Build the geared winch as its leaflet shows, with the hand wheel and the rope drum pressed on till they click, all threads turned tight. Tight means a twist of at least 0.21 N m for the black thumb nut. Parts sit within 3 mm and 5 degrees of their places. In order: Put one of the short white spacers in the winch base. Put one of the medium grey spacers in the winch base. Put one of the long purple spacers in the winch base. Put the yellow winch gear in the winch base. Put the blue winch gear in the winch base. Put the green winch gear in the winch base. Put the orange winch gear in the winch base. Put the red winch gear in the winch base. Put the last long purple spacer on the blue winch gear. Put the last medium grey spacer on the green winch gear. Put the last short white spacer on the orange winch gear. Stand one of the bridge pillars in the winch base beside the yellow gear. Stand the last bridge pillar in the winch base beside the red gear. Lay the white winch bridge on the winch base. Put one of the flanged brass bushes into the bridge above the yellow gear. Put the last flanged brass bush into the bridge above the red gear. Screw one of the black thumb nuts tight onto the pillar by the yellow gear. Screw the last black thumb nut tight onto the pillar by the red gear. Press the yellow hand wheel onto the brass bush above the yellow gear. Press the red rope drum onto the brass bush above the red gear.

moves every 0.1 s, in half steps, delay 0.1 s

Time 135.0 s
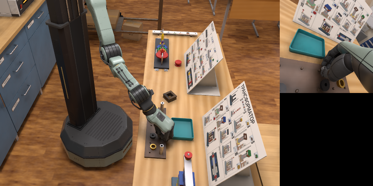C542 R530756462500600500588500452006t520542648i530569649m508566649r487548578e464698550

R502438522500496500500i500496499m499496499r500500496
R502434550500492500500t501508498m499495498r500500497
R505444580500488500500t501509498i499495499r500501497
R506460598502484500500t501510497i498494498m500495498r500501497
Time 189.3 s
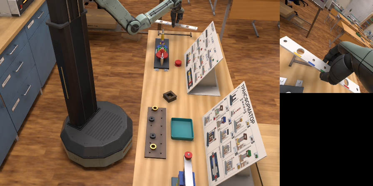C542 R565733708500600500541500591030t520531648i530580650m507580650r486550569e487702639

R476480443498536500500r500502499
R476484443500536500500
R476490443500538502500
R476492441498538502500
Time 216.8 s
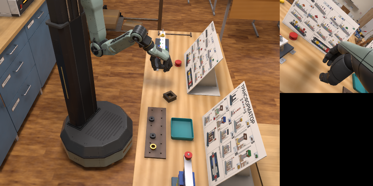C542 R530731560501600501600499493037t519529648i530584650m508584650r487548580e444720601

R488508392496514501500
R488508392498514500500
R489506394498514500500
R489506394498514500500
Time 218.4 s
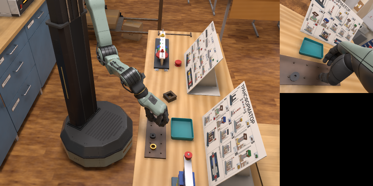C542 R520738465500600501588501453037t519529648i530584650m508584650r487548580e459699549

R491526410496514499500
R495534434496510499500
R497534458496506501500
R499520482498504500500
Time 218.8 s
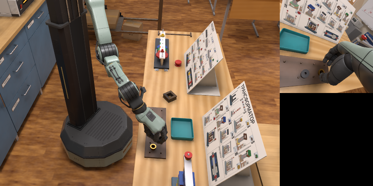C542 R518744449500600501584500446037t519529648i530584650m508584650r487548580e460691541

hold
hold
hold
hold
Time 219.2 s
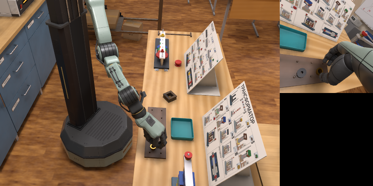C542 R518746446500600500583500445037t519529648i530584650m508584650r487548580e460690539

hold
R502500502
R502500502
hold
hold
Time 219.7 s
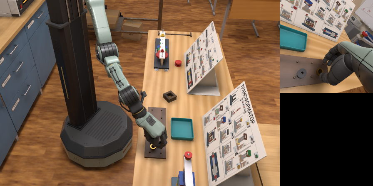C542 R518747446500600500583500445037t519529648i530584650m508584650r487548580e460690540

R500514498
R498528498
R498534500
R500532500t500501500i500497499m500497499
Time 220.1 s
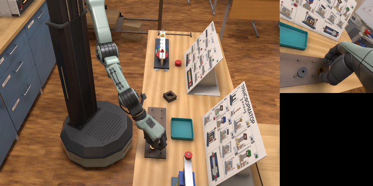C542 R518752446500600500583500445037t519529648i530584650m508584650r487548580e460690539

R500526500t500505500i500494500m500494500
R500518500
Rt500504500i500496500m500495500
Rt500504500i500494500m500494500
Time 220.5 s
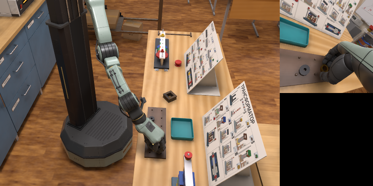C542 R518756446500600500583500445027t520533649i530579650m508579650r487548580e461689539

R500500500m500494500
Rt500499500i500495500m500499500
Rt500505499i500498499m500498499
Rt501515496i499494498m500494497r500500497
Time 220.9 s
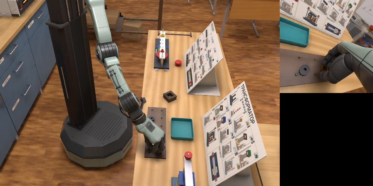C542 R518756446500600500583500445022t520533649i531574650m508575650r487548580e461689539

Rt502523493i499491497m500490496r500500496
Rt502517495i499493497m500492496
R501494504t502517495i498491497m499491496r500500497
R503472516500498500500m499490496r500500497
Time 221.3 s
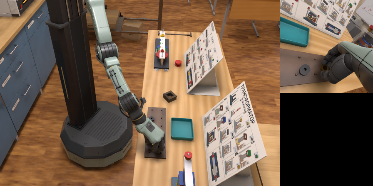C542 R518755446500600500583500445019t519536648i531574650m508574650r487548575e460690539

R503448532500496500500t502518495r500500497
R507448556500494500500t502519494i499490497r500501497
R510464575500492500500t503522493i498489496m500490496r500501497
R511476589500490500500t503524492i498488496m500489495r500501497
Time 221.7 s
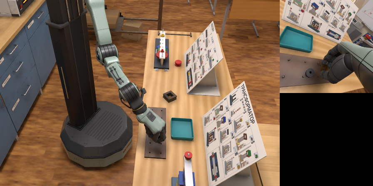C542 R519746458500600499586499448018t520537648i531574650m508573649r487549571e459698549

R512480597502490500500r500501497
R513482603502490502500
R511484606502490502500r500501498
R511488606504490501500
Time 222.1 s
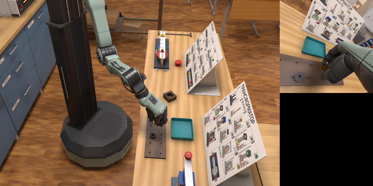C542 R521742477500600498589499454018t520537648i531574650m508573649r486550568e457706560

R513488605504490499500
R513488605502488500500
R513488605502488502500
R513488605502490502500
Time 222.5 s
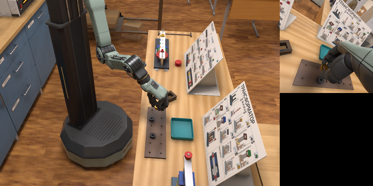C542 R524739500500600499592499461018t520537648i531574650m508573649r486551567e454714575

R513488605502490500500
R513488605504490499500
R514488607504488499500
R513488605502488500500
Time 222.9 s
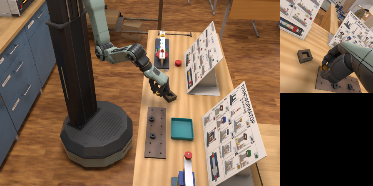C542 R527736526500600499595499469018t520537648i531574650m508573649r486551567e449719591

R513488605502490502500
R513488605502490502500
R513488605502490500500
R511488606502490500500
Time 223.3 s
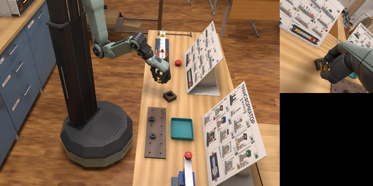C542 R529734546500600499597500475018t520537648i531574650m508573649r486551567e446720598

R511488606502488500500
R513488605502488500500
R513488605502490500500
R513488605502490500500
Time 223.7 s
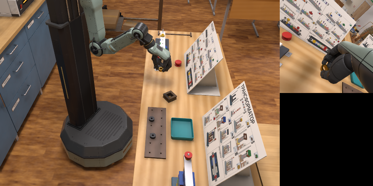C542 R532731570500600499599500483018t520537648i531574650m508573649r486551567e440721606

R513488603504490499500
R511488604504490499500
R513488605502488500500
R513490605502488500500t504524492i497487496m500489496r500501500
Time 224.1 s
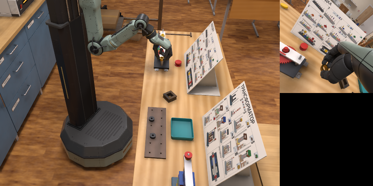C542 R535728596500600499600500492018t520537648i531574650m508573649r486551567e437721608

R513492603502490500500
R513496603502490500500
R513502601502490500500
R512514585502492500500
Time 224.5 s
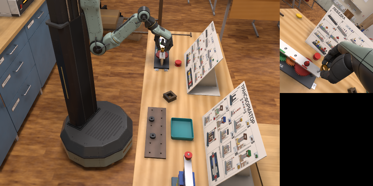C542 R537727616500600499600500499018t520537648i531574650m508573650r486552567e438721609

R508526562502494500500
R504526534502496500500
R502512512
hold
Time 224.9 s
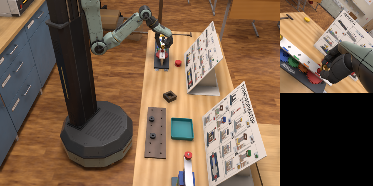C542 R539732628500600499600500502018t520537648i531574650m508573650r486552567e438721609

R500500498502498500500
hold
hold
R500502500
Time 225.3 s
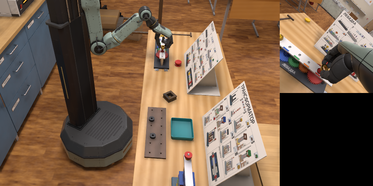C542 R539732628500600500600500503018t520537648i531574650m508573650r486552567e438721609

R498506500
R498510500t502523492
R500510500
R500508500
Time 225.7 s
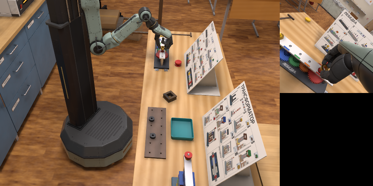C542 R539733628500600500600500503018t520537648i531574650m508573650r486552567e437721609

R500508500
R500508500
hold
hold
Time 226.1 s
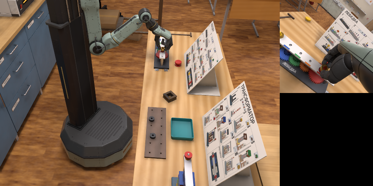C542 R539735628500600500600500503018t520537648i531574650m508573650r486552567e436721609

hold
hold
hold
R498498500
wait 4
R502500500
R502502500
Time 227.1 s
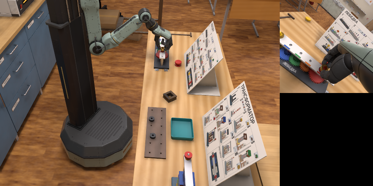C542 R538735628500600500600500503018t520537648i531574650m508573650r486552567e436721609

R500506500
R500508500
R500506500
R500506500
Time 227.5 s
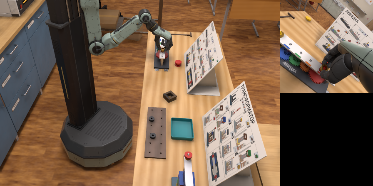C542 R539736628500600500600500503018t520537648i531574650m508573650r486552567e435721609

R500508500
R500508500
R500506500
R500504500
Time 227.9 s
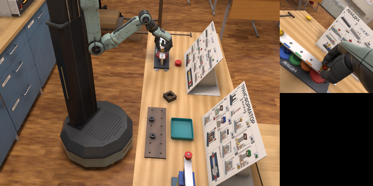C542 R539738628500600500600500503018t520537648i531574650m508573650r486552567e434721608

R500504500
R500504500
R500504500
hold
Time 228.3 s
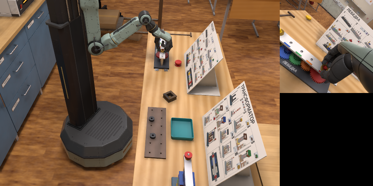C542 R539739628500600500600500503018t520537648i531574650m508573650r486552567e434721608

hold
Rt502522493m499490496
Rt501511497i499493498m500495498
R500500500t501500500i500501500m501500500
Rt500499500m501501500
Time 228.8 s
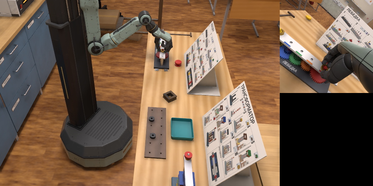C542 R539739628500600500600500503019t520536648i531574650m508574650r486552567e434721608

R500500500i500501500m500501500
Rt500500499i500501500
Rt500499500i500502500m500501500
Rt500495500i499506500m500506500r500499501
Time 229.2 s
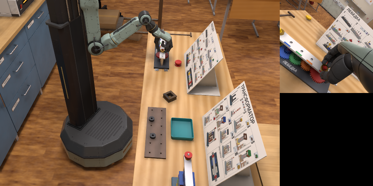C542 R539739628500600500600500503023t520534648i531577650m508575650r486552567e434721608

Rt500493501i499509500m500510500r500498506
Rt500495501i500506500m500511500
R500498500t500499500i500502500m500504500r500499507
R499476492500502500500m500499500r500499506
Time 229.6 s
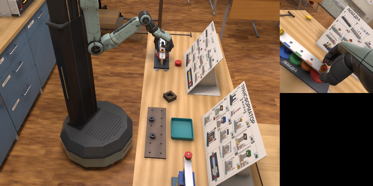C542 R539738628500600500600500503038t520528649i530584650m508586650r487550574e434721608

R497446480t499500500m500499500r500499505
R492442451500504500500t500499500i500501500r500499503
R487460419t500499500r500500502
R485480399500504500500r500500501
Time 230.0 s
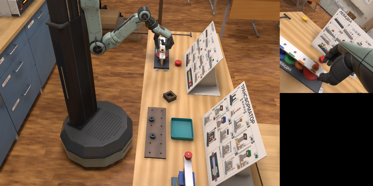C542 R537728617500600500600500501038t520528649i530585650m508585650r487548579e437721609

R484496393500506500500
R483506393498508502500
R483510395498506502500
R485514395498506500500
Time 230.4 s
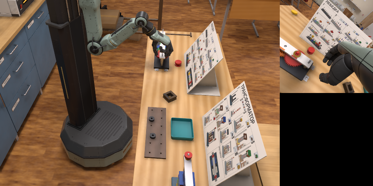C542 R534728597500600501600500497038t520528649i530585650m508585650r487548580e436721609

R485516395498506500500
R483516395498506500500
R483516393498506500500
R484516393498508500500
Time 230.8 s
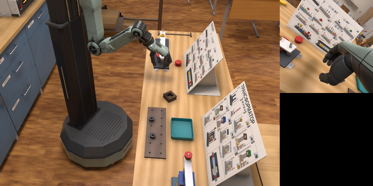C542 R530732570501600501600500492038t520528649i530585650m508585650r487548580e438721607

R485516395
R485516395496506501500
R483516395498508500500
R483514397498506500500
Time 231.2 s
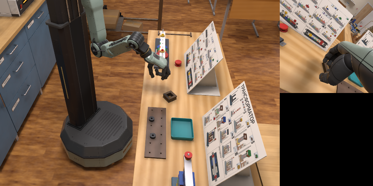C542 R526735547501600501599499487038t520528649i530585650m508585650r487548580e444720600

R485514395498506502500
R485516395498506502500
R485516395498506500500
R483516395498506500500
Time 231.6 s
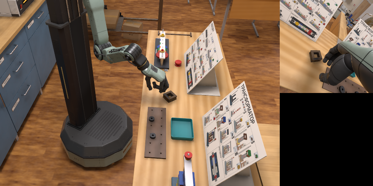C542 R523738526500600501599500484038t520528649i530585650m508585650r487548580e448719591

R483516397498506500500
R485518399498508500500
R486520401496508501500
R488524415
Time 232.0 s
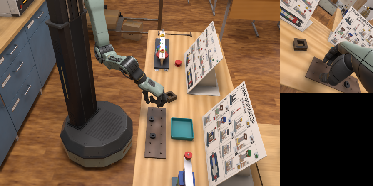C542 R519743503500600501598500479038t520528649i530585650m508585650r487548580e451715578

R490526437498504500500
R494520464
R500508488
hold
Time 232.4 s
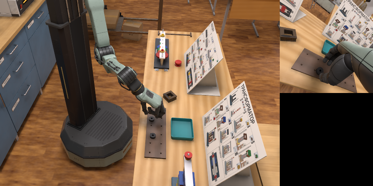C542 R517747491500600501597500477038t520528649i530585650m508585650r487548580e453711569

hold
hold
hold
R500514500
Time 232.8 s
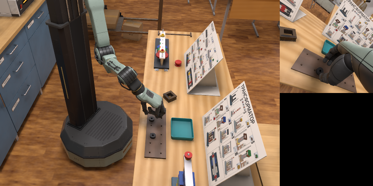C542 R517747491500600500597500477038t520528649i530585650m508585650r487548580e453712569

R500528502
R500532502
R502530500t500501500i500498500m500498500
R502524500t500505500i500495500m500495500
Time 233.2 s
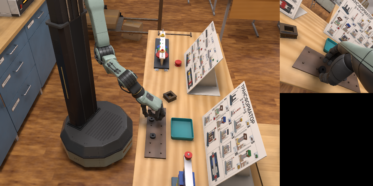C542 R518754491500600500597500477038t520528649i530585650m508584650r487548580e452712570

R500518500i500495500m500495500
R500510500t500504500i500494500m500495500
Rt500504500i500495500m500495500
Ri500494500m500495500
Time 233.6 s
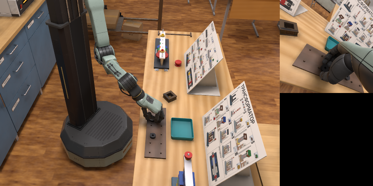C542 R518756491500600500597500477025t520533649i530577650m508578650r487548580e452712571

Rt500504500i500494500m500495500
Rt500503499i500498499m500498499
Rt501510497i500497498m500496498r500500498
Rt501517495i499494497m499494496r500500496
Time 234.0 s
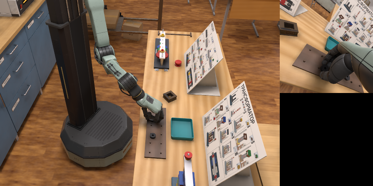C542 R518756492500600500597500477023t520533649i531575650m508576650r487548580e452712571

Rt501518495i499492498m499492497
R500494500r500500496
R500464500r500500497
R499432506500498500500m500491497r500500497
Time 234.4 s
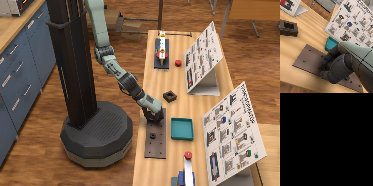C542 R518753492500600500597500477020t519536648i531575650m508576650r487549574e452712571

R502428538500488500500r500501497
R504442572500476500500
R505462594500468500500i498492497r500501497
R507478604502466502500
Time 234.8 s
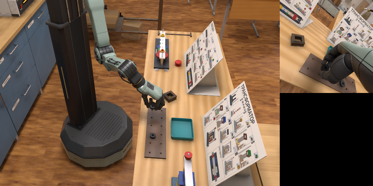C542 R518741502500600499599500489020t519536648i531575650m508576650r487550571e452713573

R508486608502466502500t502516496r500501497
R508490608502466500500
R506492609502466500500
R508492608504466501500
